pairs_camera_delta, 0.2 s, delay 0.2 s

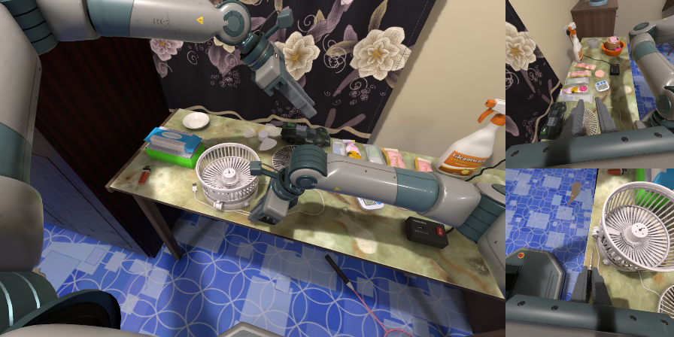R 4 129 655, -40 51 76, 29 -72 63, 11. L 139 -150 580, 71 49 51, -4 75 -66, 28. Base. Head 17 48. Camera 614, 0 -66 -75

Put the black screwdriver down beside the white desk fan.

R: position x=+0 y=+7 z=+8 rotation rx=-0.2 ry=+0.0 rz=+0.2 grip=-5 | L: position x=+0 y=+0 z=+0 | base forward=+0 left=+0 turn_left=+0.0
